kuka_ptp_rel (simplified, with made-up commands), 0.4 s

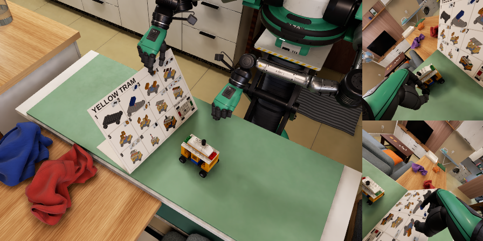R joints 41 61 -16 111 58 -89 26, 501 -338 333, 0 0 -100, 100 0 0, 23, tips 15 20 124, 15 73 126, 7 44 74, -10 40 66, -21 39 60. L joints 75 13 -87 98 37 -83 79, 459 -100 186, 0 -1 -100, -99 14 0, 3, tips 15 -36 124, 15 -61 125, 6 -45 63, -10 -43 56, -22 -42 51. Torso joints 340. Base. Camera 1111 146 1017, -53 -33 -78, -53 85 0

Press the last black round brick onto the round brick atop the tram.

R: PTP_REL {A1 -0.10, A2 0.04, A3 0.03, A4 0.03, A5 0.00, A6 0.06, A7 0.01}
R: GRIP(23.3)
L: PTP_REL {A1 2.29, A2 -3.14, A3 3.86, A4 -15.04, A5 3.92, A6 6.63, A7 -10.67}
L: GRIP(0.0)
